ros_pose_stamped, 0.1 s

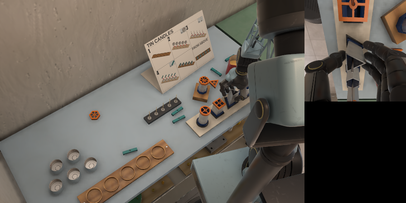R 564 -144 87, 2 1 -100, 93 35 2, 42, tips 0 -33 176, 30 27 178, 0 33 179, -30 29 178. Base. Camera -252 494 1349, 56 -14 -81, -25 -97 0
pose: {position: {x: 0.5638, y: -0.1437, z: 0.0874}, orientation: {x: 0.568, y: 0.823, z: 0.009, w: 0.004}}
gripper: {position: 0.0418}
thumb: {thumb_x: 0.0000, thumb_y: -0.0326, thumb_z: 0.1758}
index: {index_x: 0.0303, index_y: 0.0269, index_z: 0.1775}
middle: {middle_x: 0.0000, middle_y: 0.0325, middle_z: 0.1787}
ring: {ring_x: -0.0303, ring_y: 0.0289, ring_z: 0.1776}
base: {forward: 0.0000, left: 0.0000, turn_left: 0.000}

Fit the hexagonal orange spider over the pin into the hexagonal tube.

pose: {position: {x: 0.5636, y: -0.1434, z: 0.0876}, orientation: {x: 0.567, y: 0.823, z: 0.008, w: 0.004}}
gripper: {position: 0.0516}
thumb: {thumb_x: 0.0000, thumb_y: -0.0375, thumb_z: 0.1758}
index: {index_x: 0.0303, index_y: 0.0346, index_z: 0.1775}
middle: {middle_x: 0.0000, middle_y: 0.0372, middle_z: 0.1786}
ring: {ring_x: -0.0303, ring_y: 0.0342, ring_z: 0.1776}
base: {forward: 0.0001, left: 0.0000, turn_left: 0.000}
